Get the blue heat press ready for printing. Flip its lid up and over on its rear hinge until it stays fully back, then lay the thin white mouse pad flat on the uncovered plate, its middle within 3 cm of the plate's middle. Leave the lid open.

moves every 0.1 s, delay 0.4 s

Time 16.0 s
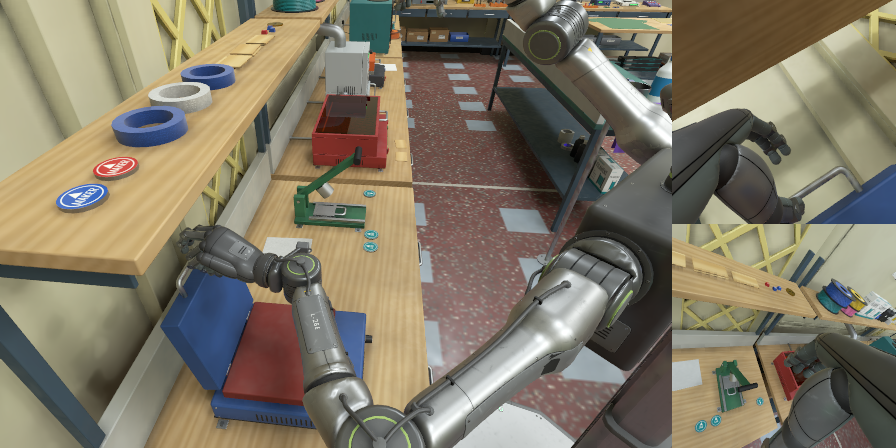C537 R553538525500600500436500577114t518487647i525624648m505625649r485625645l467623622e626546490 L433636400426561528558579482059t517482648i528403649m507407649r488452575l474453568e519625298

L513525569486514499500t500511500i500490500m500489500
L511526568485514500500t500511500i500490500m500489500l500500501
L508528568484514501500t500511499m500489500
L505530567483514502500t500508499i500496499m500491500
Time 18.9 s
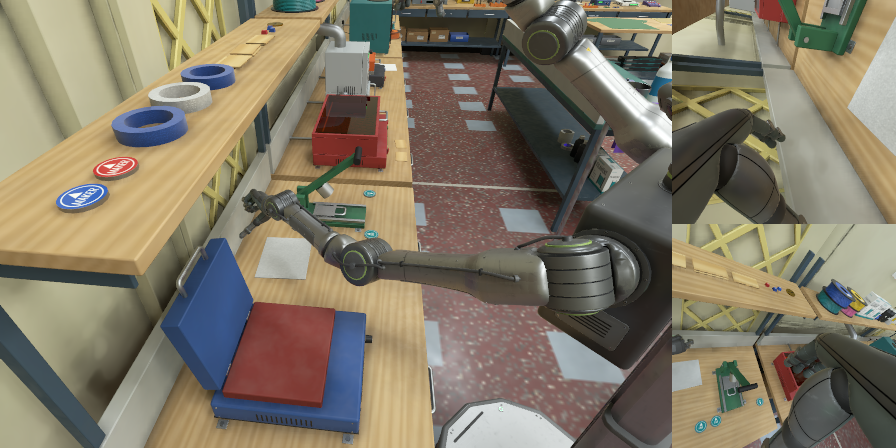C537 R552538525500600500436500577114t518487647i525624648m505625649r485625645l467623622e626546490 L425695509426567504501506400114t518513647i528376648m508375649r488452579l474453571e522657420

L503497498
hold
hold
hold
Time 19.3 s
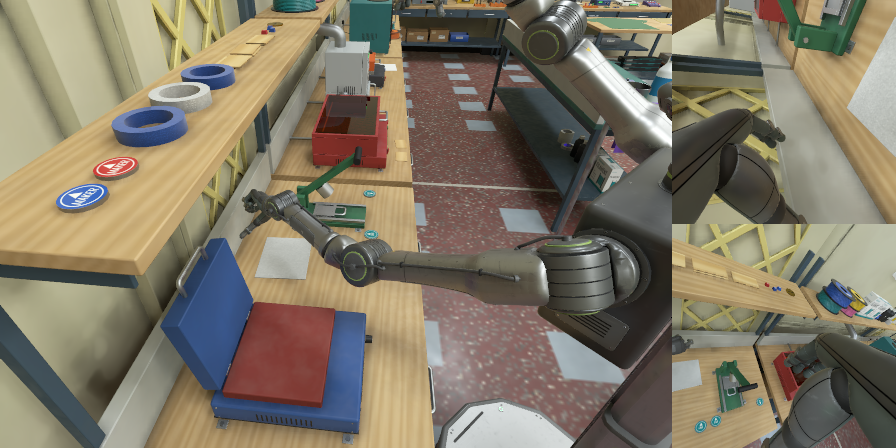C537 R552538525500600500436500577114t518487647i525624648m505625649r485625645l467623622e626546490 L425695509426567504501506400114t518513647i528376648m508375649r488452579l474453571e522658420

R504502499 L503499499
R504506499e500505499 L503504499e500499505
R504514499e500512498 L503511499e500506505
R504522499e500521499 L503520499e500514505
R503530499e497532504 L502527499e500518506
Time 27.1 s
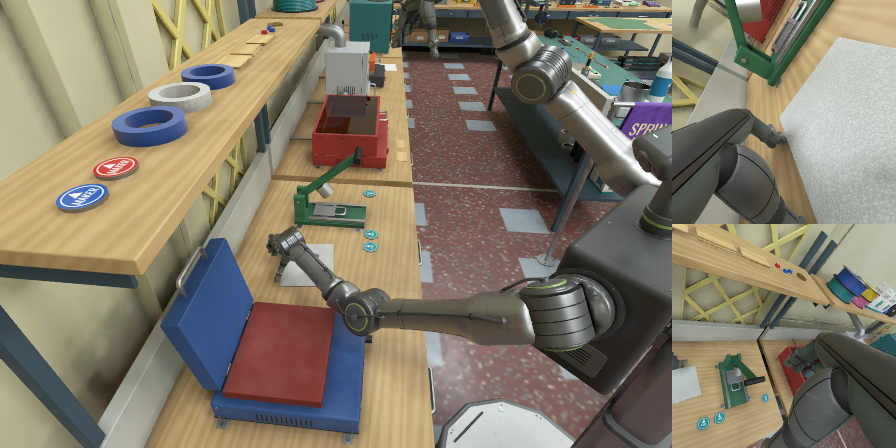C537 R552560525500600500436500577114t518487647i525624648m505625649r485625645l467623622e626568490 L449736500463593503502504400114t518513647i528381650m508375649r488452579l474453571e524691411

R503476500e500474498 Li500497499e502470511
R503478499e500477498 Le502471511
R503481499e500480498 L502497499e501473511
R504485499e500483498 Le501476510
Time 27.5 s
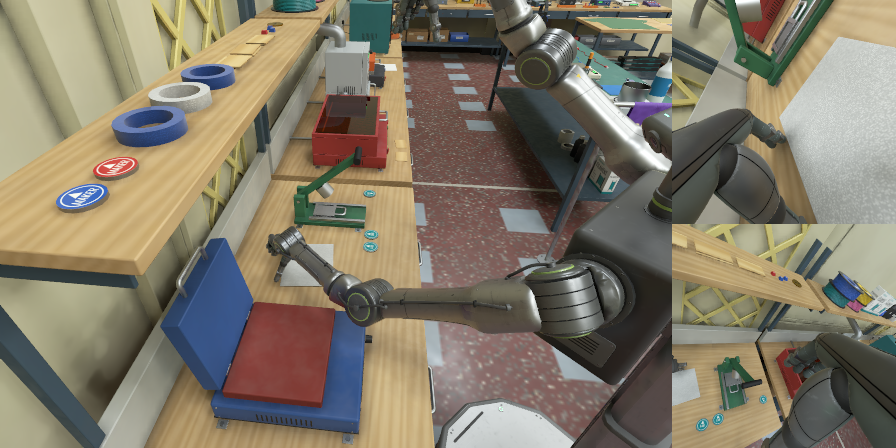C537 R552552525500600500436500577114t518487647i525624648m505625649r485625645l467623622e626559490 L449736500463593503502504400114t518513647i528378649m508375649r488452579l474453571e525683412

R504488499e501486498
R504492499e501490498 L503497499
R504495499e501493498
hold
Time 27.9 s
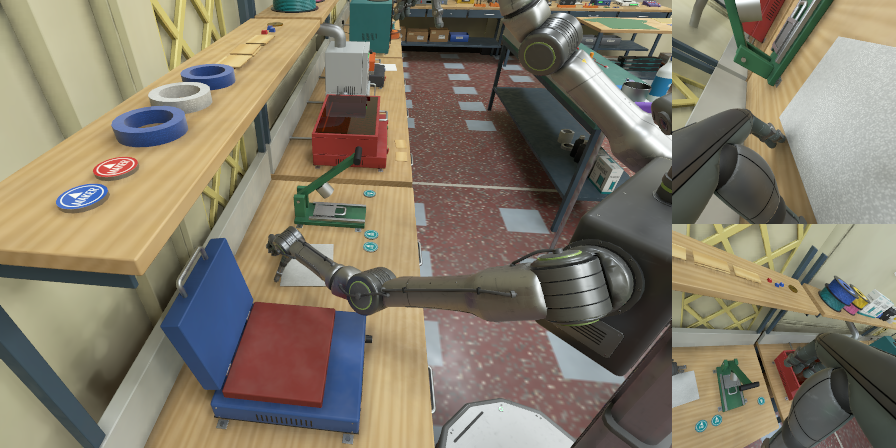C537 R552543525500600500436500577114t518487647i525624648m505625649r485625645l467623622e626551490 L449736500463593503502504400114t518513647i528377649m508375649r488452579l474453571e526675414

hold
hold
L502497504500501503500
L501497509500501507500
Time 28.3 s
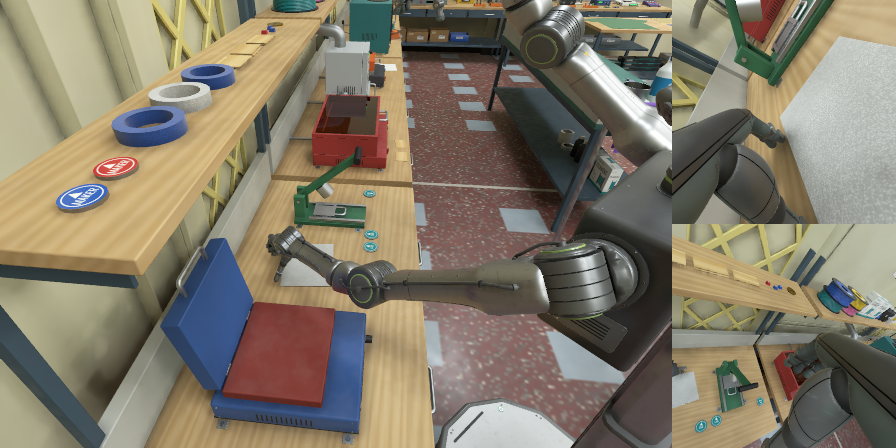C537 R552540525500600500436500577114t518487647i525624648m505625649r485625645l467623622e626548490 L449736500463593503502504400114t518513647i528377649m508375649r488452579l474453571e526671415

L501496515501502511500
L501496518501502513500
L503498516501503512500
L506500511501502510500
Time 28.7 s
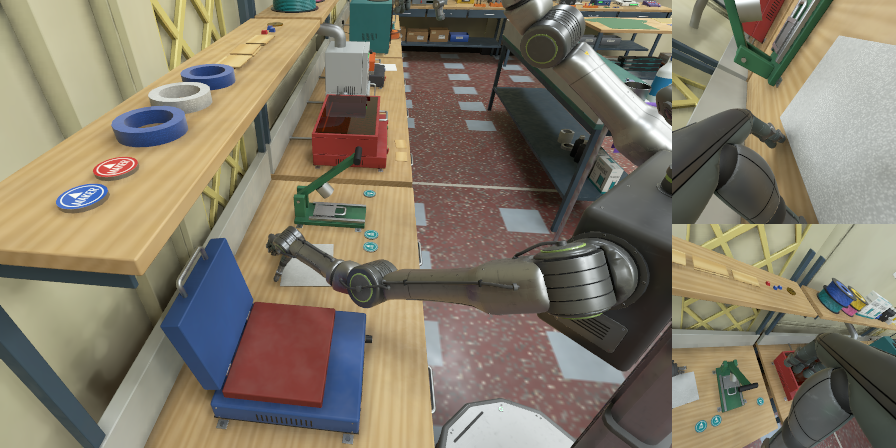C537 R552540525500600500436500577114t518487647i525624648m505625649r485625645l467623622e626548490 L449736501461592503502504400114t518513647i528377649m508375649r488452579l474453571e527671415

R503500499 L513502504
L519502496500500502500
L526500490500500498500
L532500486500500496500
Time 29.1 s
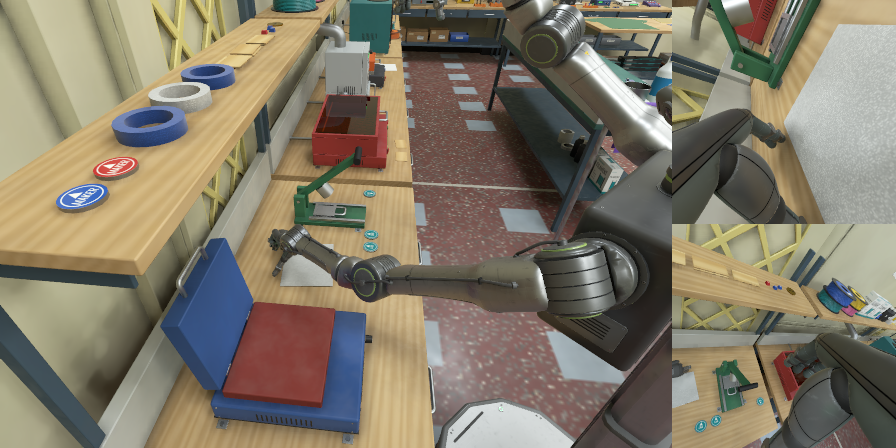C537 R553540525500600500436500577114t518487647i525624648m505625649r485625645l467623622e626548490 L448736507449586505499504400114t518513647i528377649m508375649r488452579l474453571e529670419

L537500483500500495500i501499500
L540499481499500494500
L543499479499500494500i501499500
L544499478499500493500t502500500i501499500
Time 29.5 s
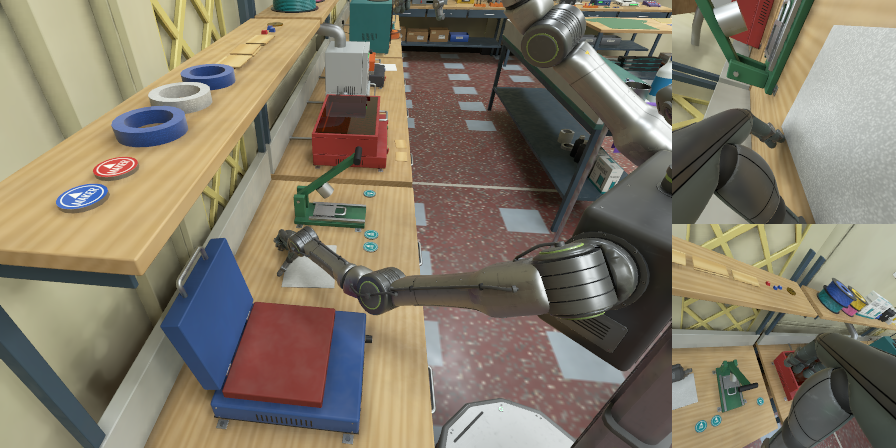C537 R552540525500600500436500577114t518487647i525624648m505625649r485625645l467623622e626548490 L453737507448585505498505400114t517513647i527377649m508375649r488452579l474453571e533678416

L545500477499500493500
L545500478499500493500
L545500478499500492500
L545500478499500492500t502500500i500501500
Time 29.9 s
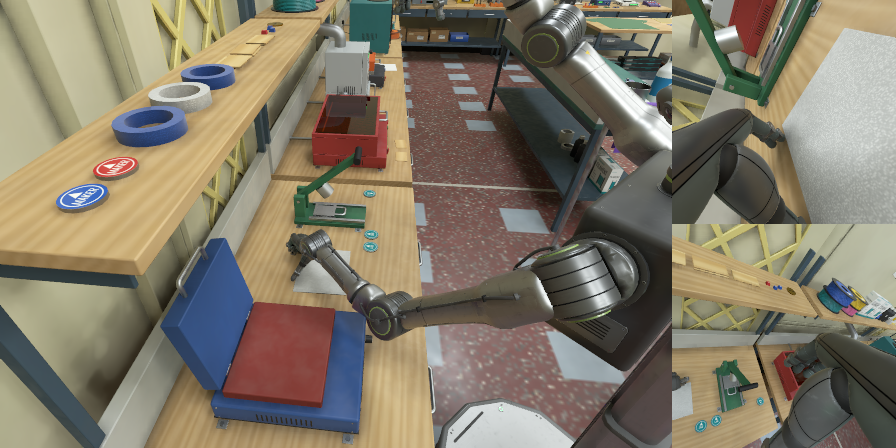C537 R552540525500600500436500577114t518487647i525624648m505625649r485625645l467623622e626548490 L466737501453588505498504400114t517513647i528375648m508375649r488452579l474453571e539690406

L545500477499500493500t503500500
L546500477499500494500
L546500478499500495500
L546500478499500496500t503500499i500501500
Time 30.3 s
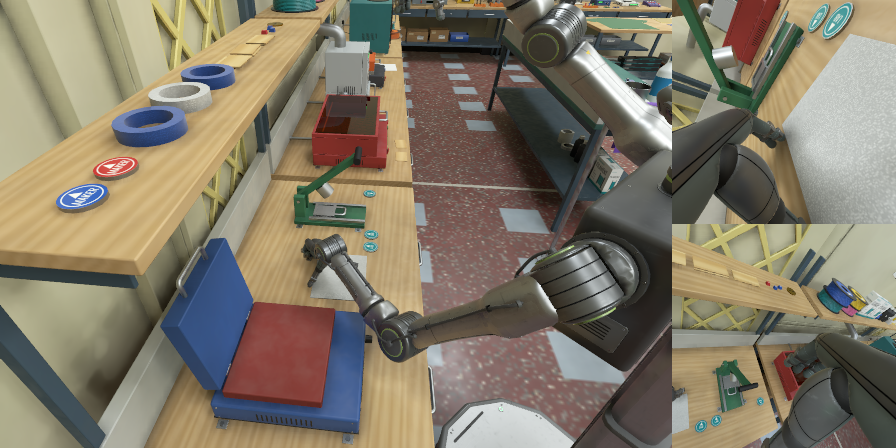C537 R552540525500600500436500577114t518487647i525624648m505625649r485625645l467623622e626547490 L481737494459591504498504400114t517513647i528375648m508375649r488452579l474453571e546700398

L546500478t503499499i500500501
L546500478t503497500i500502501
L546500477500500498500t503495502i500500501
L546501477
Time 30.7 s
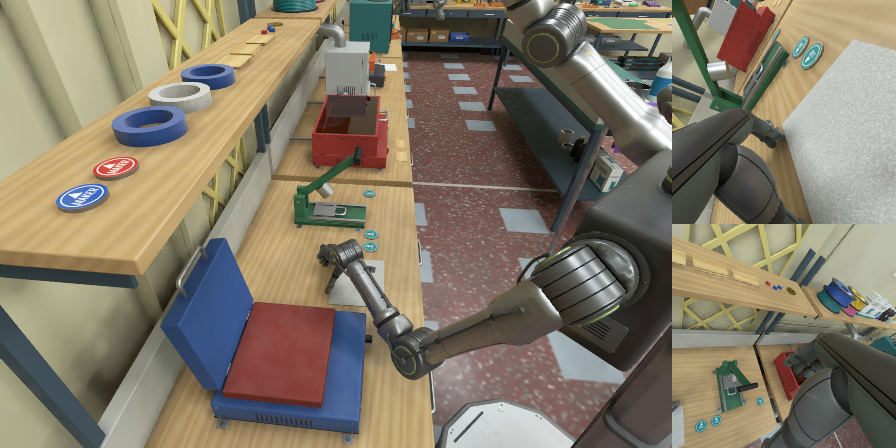C537 R552540525500600500436500577114t518487647i525624648m505625649r485625645l467623622e626547490 L496737487465594504498504400114t518513647i528376648m508375649r488452579l474453571e554707391

L546501477500500498500t505498501
L546501478499500498500t504499500i500499500
L546502478499500498500t505500500
L545502479500500498500i501498499
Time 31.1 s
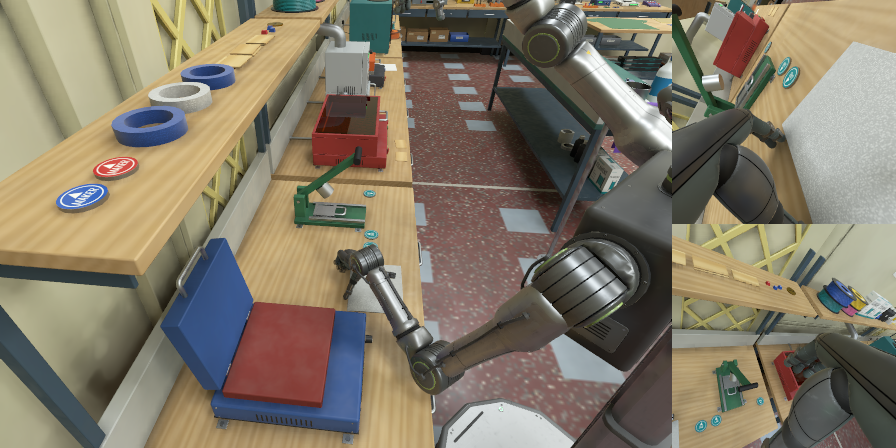C537 R553540525500600500436500577114t518487647i525624648m505625649r485625645l467623622e626547490 L511736480466594504499504400114t518510647i528376649m508375649r488452579l474453571e566714386

L541501480500500498500
L535501483
L522497489
L511493495
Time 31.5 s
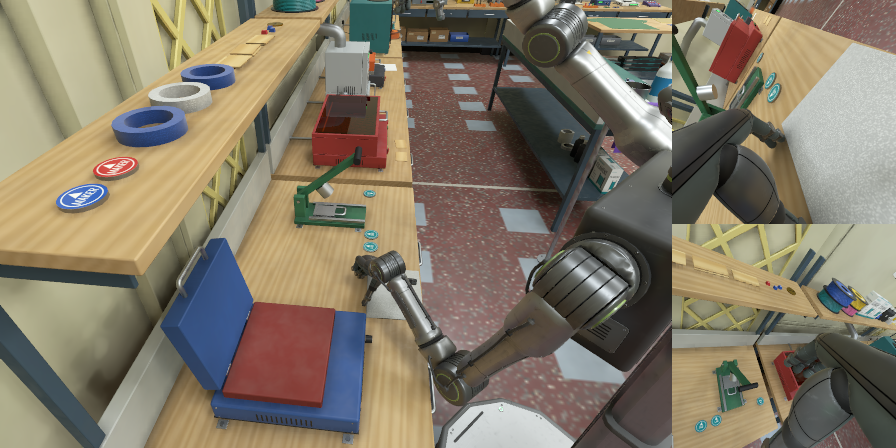C537 R552540525500600500436500577114t518487647i525624648m505625649r485625645l467623622e626547489 L526736473467594503499503400114t518509647i528376649m508375649r488452579l474453571e580719383

L503485499
L500478500t498503500
L500474500t496504500
L501475500
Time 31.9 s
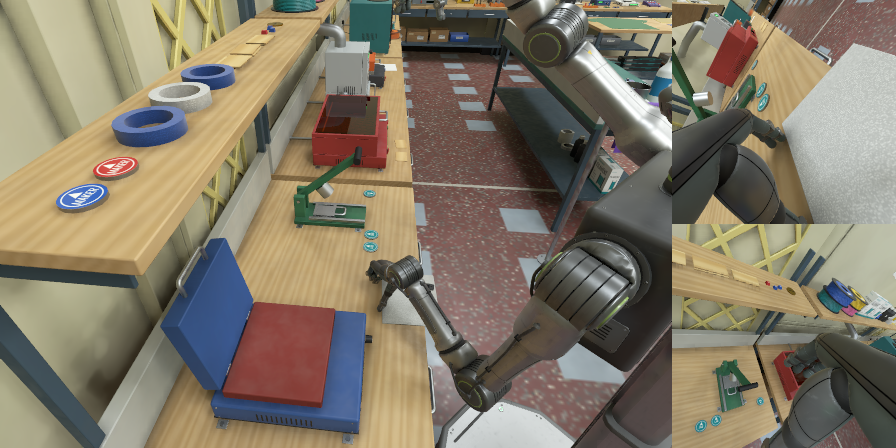C537 R553540525500600500436500577114t518487647i525624648m505625649r485625645l467623622e626547489 L537736468469595503499503400114t521509647i529375648m508375649r488452579l474453571e594722381

L501482500
hold
hold
hold
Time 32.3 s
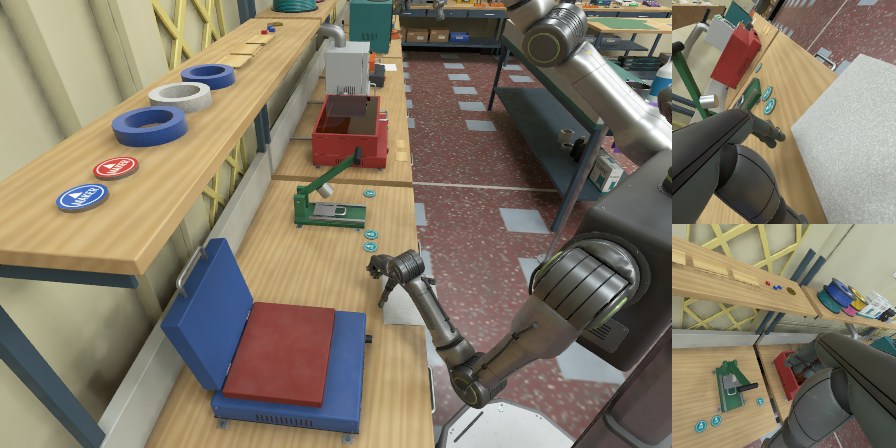C537 R552540525500600500436500577114t518487647i525624648m505625649r485625645l467623622e626547489 L536729468469595504499503400114t519513647i529375648m508375649r488452579l474453571e592721382

hold
hold
hold
L500500500
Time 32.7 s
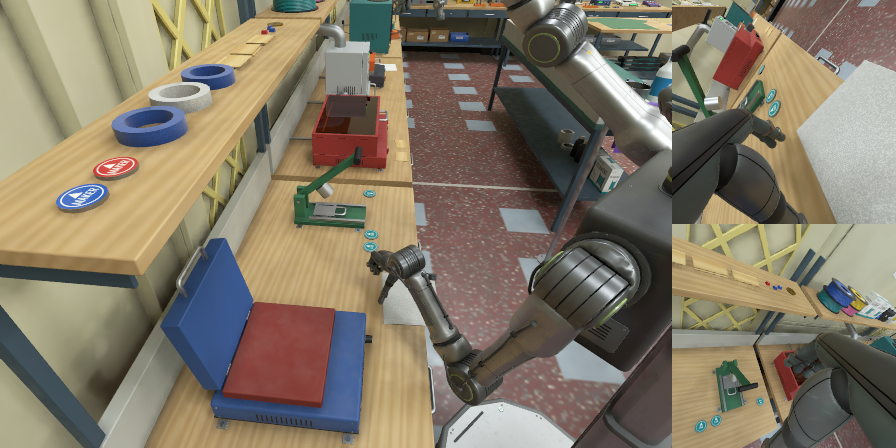C537 R553540525500600500436500577114t518487647i525624648m505625649r485625645l467623622e626547489 L536726468469595503499503400114t518513647i529375648m508375649r488452579l474453571e589721384

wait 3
L501499500
hold
hold
L498498495505493500500t500495501i500507501m500503500
L495497489511485500500t500492501i500510501m500507500
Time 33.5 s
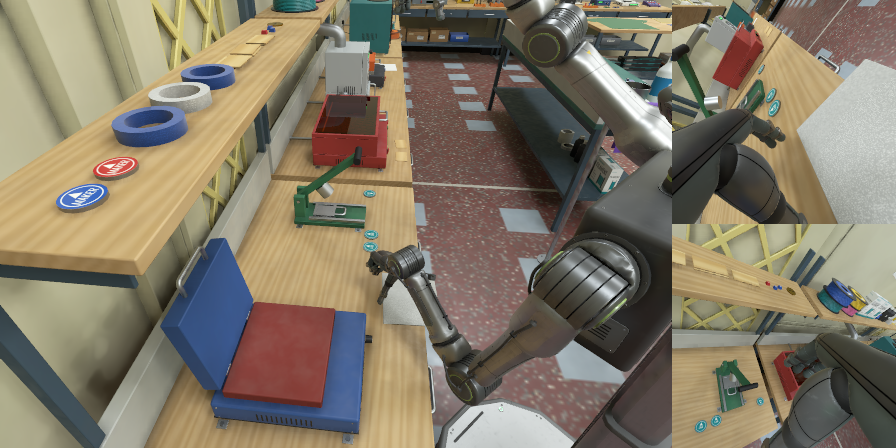C537 R552540525500600500436500577114t518487647i525624648m505625649r485625645l467623622e626547489 L536727469469595503499503400114t518513647i529375648m508375649r488452579l474453571e589721384

L490495480520474499500t500489501i500512501m500510500
L487493473528467499500t500490500i500511500m500511500
L485492466534463499500t500493500i500511500m500511500
L486492462537463500500i500511500m500511500
L489492461538467500500t499512498i500511500m500511500
L493493462537472501500i500511500m500511500
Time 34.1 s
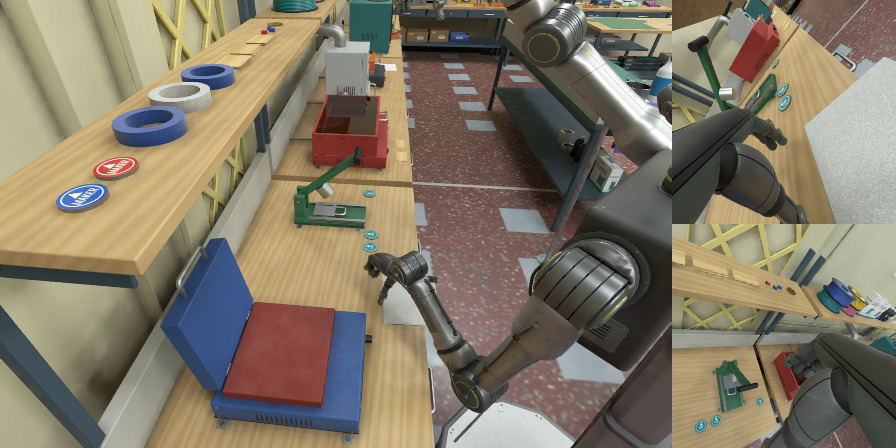C537 R552540525500600500436500577114t518487647i525624648m505625649r485625645l467623622e626547489 L535726467469595507509510401108t518508648i529384649m508380649r488452579l474453571e593722378

L498494463535479503500i500511500m500511500
L504496465533485506500i500511500m500511500
L511497468531492508500i500505500m500511500
L519498471528498511500i500504500m500505500
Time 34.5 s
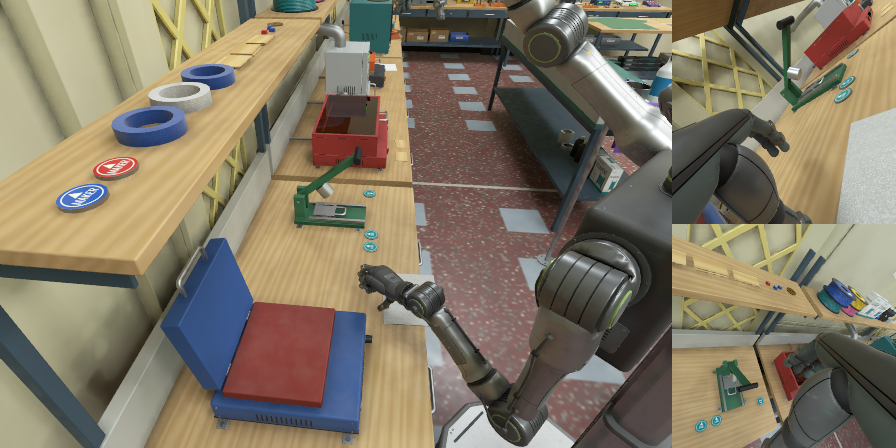C537 R553540525500600500436500577114t518487647i525624648m505625649r485625645l467623622e626547489 L529723455461587531550548428086t518501648i529399649m507396649r488452579l474453571e612724361

L522499474523501511500t501498501i500501500m500499500
L523500479518503510500t501490502i499505499m500501499r500500499l500500499
L521500485513504509500t500498500i500501500m500501500r500501500l501500500
L521500489510505508500t500497500m500503500
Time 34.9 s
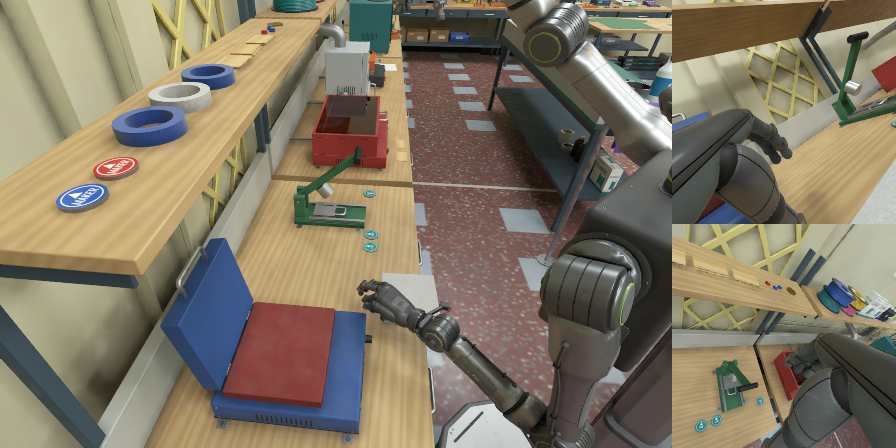C537 R553540525500600500436500577114t518487647i525624648m505625649r485625645l467623622e626547489 L528721444449568553558573464082t517511648i529412649m507409649r488452579l474453571e630721347

L524500489510506508500t500497499
L535503485510510510500t500492499i500499500
L549505482509516511500t500490500r500499500
L560508482506521511500t500490500
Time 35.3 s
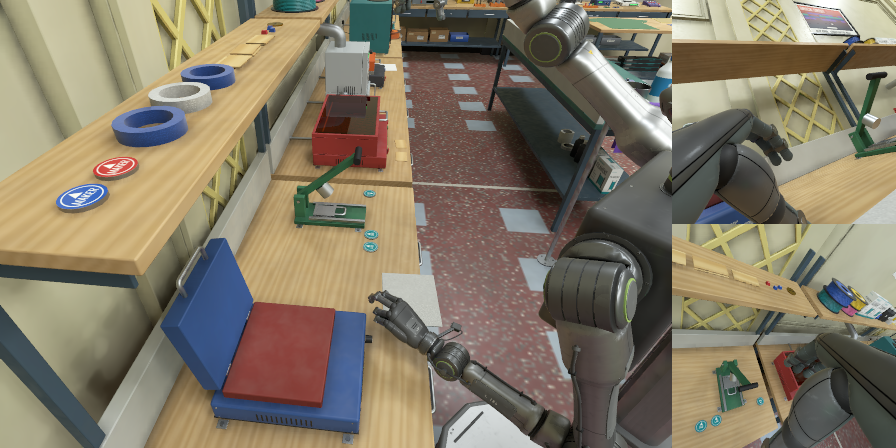C537 R553540525500600500436500577114t518487647i525624648m505625649r485625645l467623622e626547489 L535720438443547567548586481072t518504649i528415649m507412648r488452578l474453571e639717339

L564512485501525509500t500490500
L563519489496528508500t500489500
L560526493491529507500t500488500
L556534496488529507500t500488500
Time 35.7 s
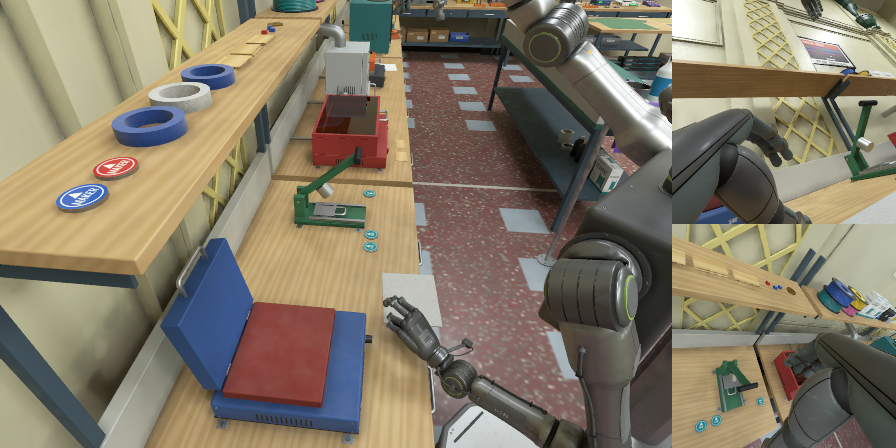C537 R552540525500600500436500577114t518487647i525624648m505625649r485625645l467623622e626547489 L546720434445532577536592486067t518498648i528414649m507413649r488453579l475453571e645714334

L550537499486527506500t500495500i500502500m500502500
L541534502488523505500t501485498i499508499m500508498r500500497l500500498
L529526505490517504500t500499500i500499500m500500501r499500500l499500500
L517515504494510502500t499498500
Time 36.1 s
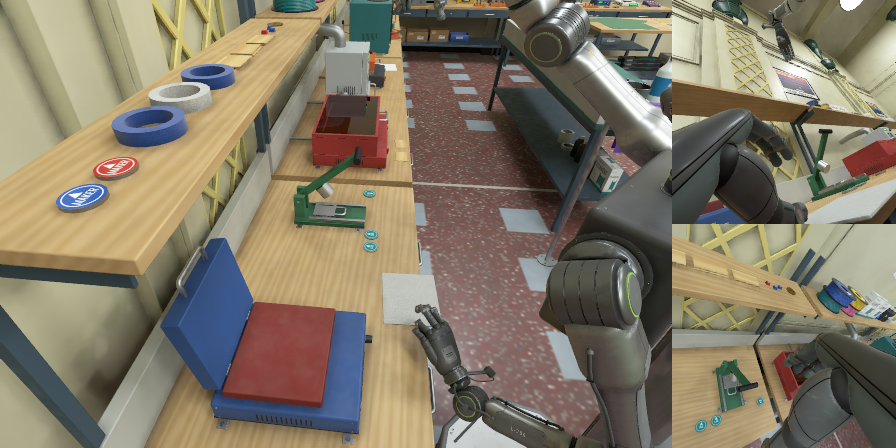C537 R553540525500600500436500577114t518487647i525624648m505625649r485625645l467623622e626547489 L568725431466530589520595476054t518485648i528414649m507413649r489452579l475453571e649709326

L507507502497505501500m500495501r500500501l500500501
hold
L501500500
hold
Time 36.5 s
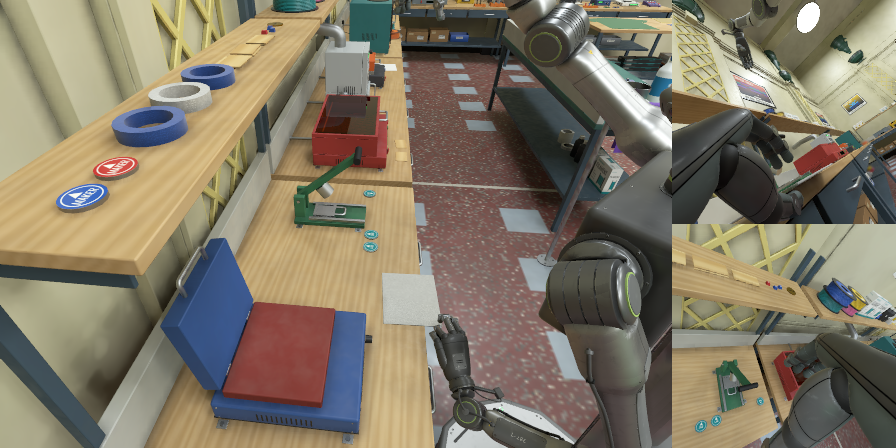C537 R553540525500600500436500577114t518487647i525624648m505625649r485625645l467623622e626547489 L582736432487540591508592461038t519474647i528418649m507418648r489452577l475453570e647709323

Lt500498500m500501500
L499499503t500495500i500504500m500504500
L495499507t500494500m500505500
L492500511t500495500i500505500m500505500
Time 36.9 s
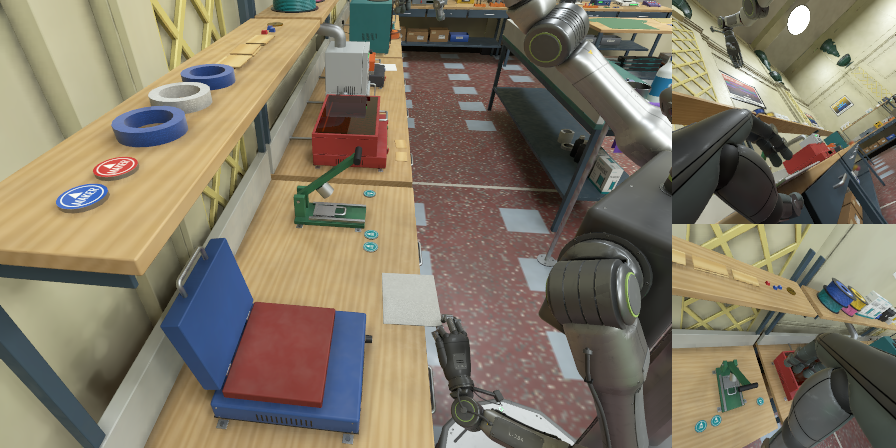C537 R553540525500600500436500577114t518487647i525624648m505625649r485625645l467623622e626547489 L585739432492543590504590457044t518475648i528413649m507413649r488452578l474453571e646710323

L489500514t500496500i500505500m500505500
L488501515t500496500m500505500
L487501516t500496500i500505500m500505500
L488501515t500496500i500505500m500505500
L490500513t500496500i500505500m500505500
